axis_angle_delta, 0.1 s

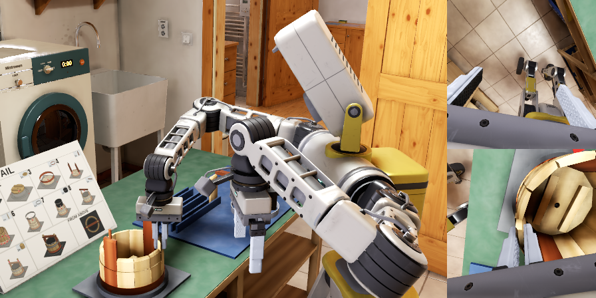R 457 -143 946, 0 0 -100, 98 -20 0, 9. L 329 248 1151, 0 0 -100, 0 -100 0, 110. Base. Camera 537 1050 1638, -18 -92 -34, -98 19 2

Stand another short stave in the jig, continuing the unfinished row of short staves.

right position: 0.1 0.0 -1.4; rotation: 0.92 -0.19 -0.34 0.1; gripper: 0.0
left position: 0.0 0.0 0.0
base: 0.0 0.0 0.0
